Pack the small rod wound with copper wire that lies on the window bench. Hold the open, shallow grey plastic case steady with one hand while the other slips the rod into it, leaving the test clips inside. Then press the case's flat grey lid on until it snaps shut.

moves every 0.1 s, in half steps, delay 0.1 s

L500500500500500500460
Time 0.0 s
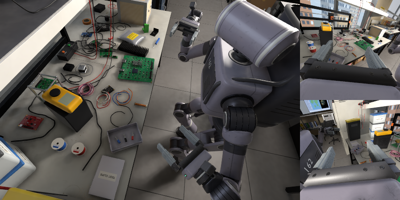C555 R543606410454507412411496546094e576673467 L524622295438506578579498562094e596679265

R495508496503500500500 L494506501498500499460
R487520490507498498500 L483514502494502498460
R475540477513496493500 L465528506488506493500
R460560466520494490500 L448542508480508490500
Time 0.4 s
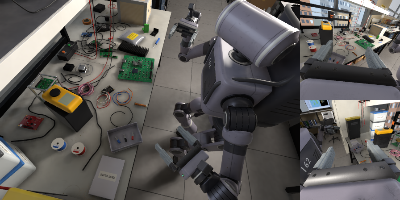C555 R541609408455511412411495545094e576673467 L522624295439509579579499561093e596678265

R453576460526492490500 L435554508476510489460
R449582458529492489500 L430558508476510489472
R447584458530492488500e486498486 L430560508476510486500
R447584458530492488500 L430560508473510486500
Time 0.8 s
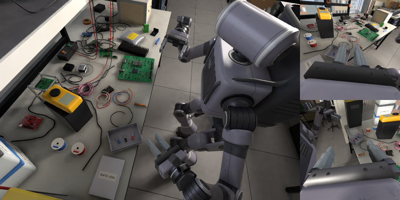C555 R531625399462531413408495539094e576674465 L508636297447528580584501555026e590672257

R448584456530492488500 L428558507473512486500
R447582458530494488500 L428558507474512487500
R447584458530494488500 L428558507474510487500
R447582458529492489500e467486471 L428558507474510487500
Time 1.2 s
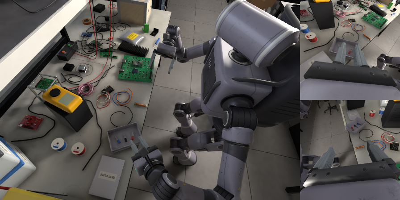C555 R520644390471553421405495532094e571672462 L492649299459549577589502546026e579660248

R448578459529492489500e466484466 L431556504476510489500
R451574462527492488500e466480466 L435552502476508489500e428460507
R453574463526494490500e466480466 L436550503477508490500e422488528
R451576462526494490500e465480460 L437554506477510490500e417508544
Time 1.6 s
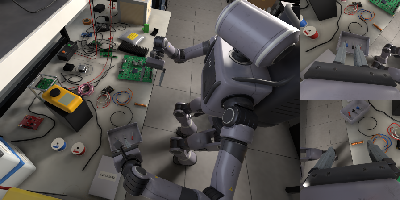C555 R510661381481571432403498525094e564668455 L478660300470566569592501539026e564648246

R454576461523494490500 L440556511479508491500
R465570467518496494500 L452552516483506492500
R477560474511498499500 L468546518489504494500
R488542480 L485534516
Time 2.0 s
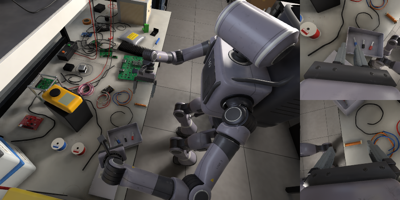C555 R501677374488581443402500521094e558665447 L467672302479576561594499534026e548650256

R497524488500500500500 L494522511499500502500
R498510496 L498510506
hold
hold
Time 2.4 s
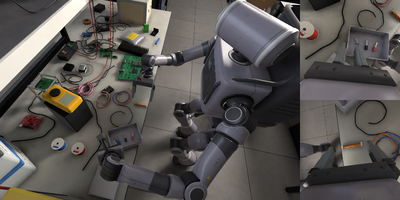C555 R500682372488582444402500520094e558665445 L465676304479577560594500533026e546652259

hold
R498506496 L495504506
R496512492 L492512514
R494522485 L486520524
R494530482 L485526529
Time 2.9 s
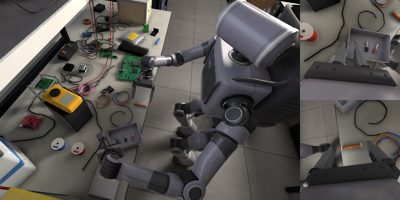C555 R500683371488582444402500520094e558666444 L464678306479577560594500533026e545652260

R494534482 L486532527
R494530488 L490534520
R496526492 L493534515
R499524494 L495532509
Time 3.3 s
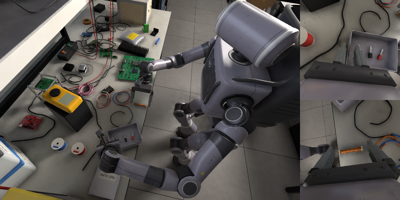C555 R498690368488582444402500520094e558667442 L461685311479577560594500533026e543655264

R500518497 L498524506
R500510497 L499514502
L500506500
L500504500
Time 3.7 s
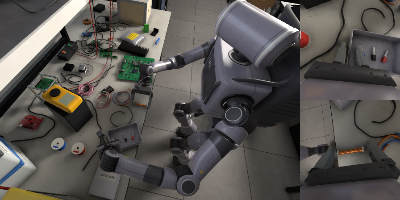C555 R498693367488582444402500520094e559668441 L461689313479577560594500533026e543657265

hold
R500502500501500498460 L500500500500502500474
R500502500501500498460
R500502500498500499460 L500500500500500500500
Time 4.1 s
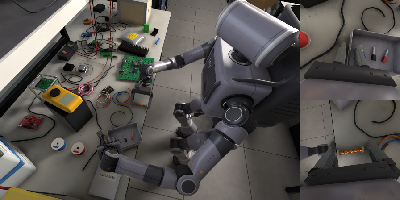C555 R498693367488582444402500520094e559668441 L461689313479577561595500533026e543657266

hold
R500502500500500500460
R493502502501500498490
R493502502500500500490
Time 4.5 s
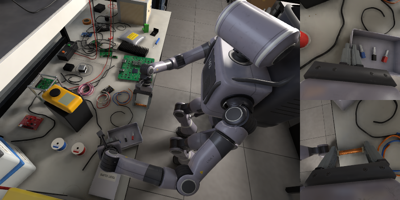C555 R499693367488582444402500520079e559668441 L461689313479577560594500533006e543657266

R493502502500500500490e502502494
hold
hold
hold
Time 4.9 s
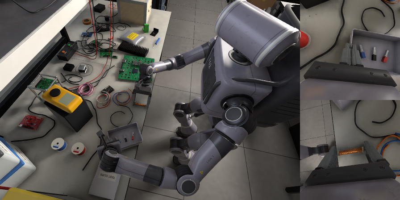C555 R498693367489582444402500520079e559668440 L461689313479577560594500533006e543657266

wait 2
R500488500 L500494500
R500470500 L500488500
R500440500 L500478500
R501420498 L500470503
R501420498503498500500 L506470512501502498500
